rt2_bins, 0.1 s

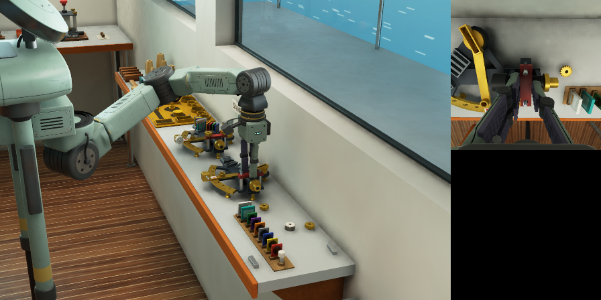R 670 -181 82, 0 0 -100, -9 -100 0, 17. Base. Camera -29 -1547 776, 38 84 -38, 91 -41 1

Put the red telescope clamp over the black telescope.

0 128 128 128 128 128 128 186 128 128 128
